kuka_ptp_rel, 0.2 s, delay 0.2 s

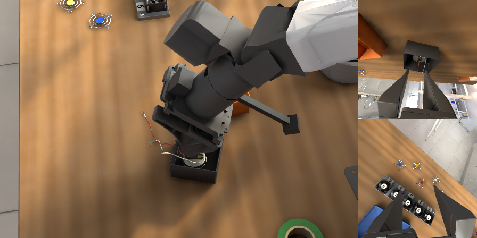R joints -24 -47 149 41 71 115, 307 -306 130, 66 7 -75, 58 -69 44, 75. L joints 37 -12 134 25 96 10, 306 129 53, 49 -24 -84, 43 90 -1, 37. Camera 433 602 752, -13 -59 -80, -97 25 -2

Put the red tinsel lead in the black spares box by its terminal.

L: PTP_REL {A1 0.01, A2 2.33, A3 -2.24, A4 -0.78, A5 -3.28, A6 -5.03}
L: GRIP(28.7)
